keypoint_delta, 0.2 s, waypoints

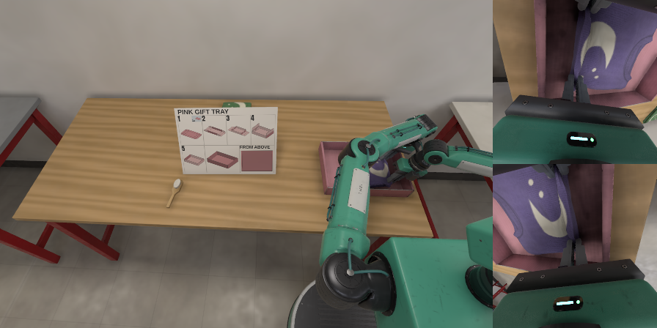R 573 946 574, -33 94 3, 94 33 -5, 5. L 578 945 690, -34 94 -1, -94 -34 5, 6. Base. Camera 1777, -3 81 58, 100 4 0

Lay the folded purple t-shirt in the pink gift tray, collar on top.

R501500500486495500512505498 L500500499488496501512505500 B500500500
